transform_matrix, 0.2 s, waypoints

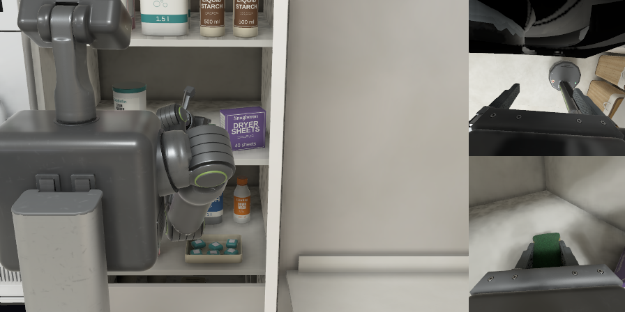R 698 -201 1262, 83 -37 -42, -40 -91 1, 48. L 311 322 1309, 0 0 -100, 0 -100 0, 110. Camera -954 -269 1788, 94 -1 -35, -1 -100 1
right matrix: 0.386 -0.404 0.829 0.698 -0.164 -0.915 -0.369 -0.201 0.908 0.006 -0.420 1.262; gripper: 0.048
left matrix: 1.000 0.001 -0.002 0.311 0.001 -1.000 -0.001 0.322 -0.002 0.001 -1.000 1.309; gripper: 0.110

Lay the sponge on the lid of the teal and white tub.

right matrix: 0.397 -0.339 0.853 0.703 -0.144 -0.941 -0.307 -0.180 0.906 -0.001 -0.423 1.262; gripper: 0.046
left matrix: 1.000 0.000 -0.001 0.311 0.000 -1.000 -0.001 0.321 -0.001 0.001 -1.000 1.308
